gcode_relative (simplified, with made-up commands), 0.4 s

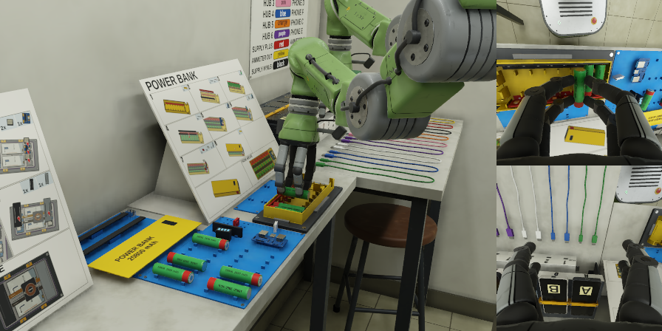R 328 -514 144, 0 0 -100, 0 100 0, 126, tips 18 -74 147, 18 74 147, -18 74 147, -18 -75 146. L 341 -135 52, 2 22 -98, 10 97 22, 12, tips 19 14 147, 18 -14 146, -18 -14 146, -18 14 146. Base. Camera 127 829 420, 29 -90 -31, -95 -32 3

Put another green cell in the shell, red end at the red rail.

T2 G91 G1 X0.0 Y0.0 Z-2.8 A-0.4 B0.2 C0.5 S0.0
